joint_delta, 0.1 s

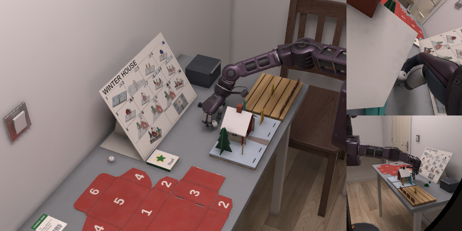R joints 82 8 -109 52 128 -44 -56, 572 73 30, 0 0 -100, 13 99 0, 21, tips 13 22 105, 21 54 106, 5 56 105, -9 34 51, -18 33 46. Torso joints 635. Base. Camera -381 1155 1242, 57 -53 -63, -71 -71 -5

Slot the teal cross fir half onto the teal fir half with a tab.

R485494503486496504491485t501506499i499497500m500497499r500500500l500500500
